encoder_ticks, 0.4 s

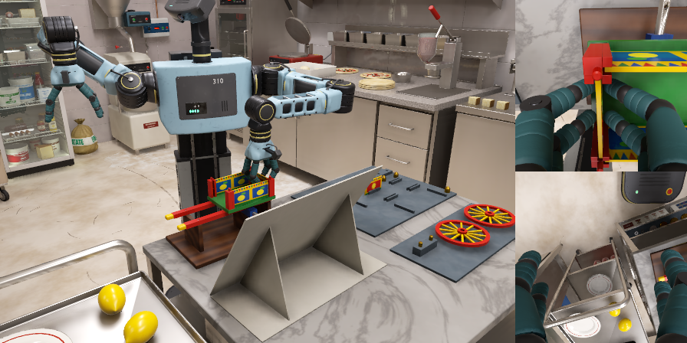R joints 44 132 -19 125 -48 97 104, 263 -395 364, 0 0 -100, 0 100 0, 112, tips 19 -66 131, 19 66 131, -19 66 131, -19 -66 131. L joints 83 38 -86 114 -92 93 4, 396 95 147, -5 0 -100, 31 -95 -2, 7, tips 19 10 131, 19 -13 131, -19 -12 131, -19 11 131. Torso joints 716. Base. Camera 1523 -227 645, -90 25 -37, 28 96 -2
2552,3551,1826,3466,1507,3152,3229,112,19,-66,131,19,66,131,-19,66,131,-19,-66,131,2996,2481,1069,3343,1001,3103,2088,7,19,10,131,19,-13,131,-19,-12,131,-19,11,131,716,0,0,2048

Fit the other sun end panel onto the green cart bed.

2552,3551,1826,3466,1507,3152,3229,112,19,-66,131,19,66,131,-19,66,131,-19,-66,131,2997,2481,1070,3344,1002,3104,2089,21,19,19,131,19,-19,131,-19,-18,131,-19,18,131,716,0,0,2048
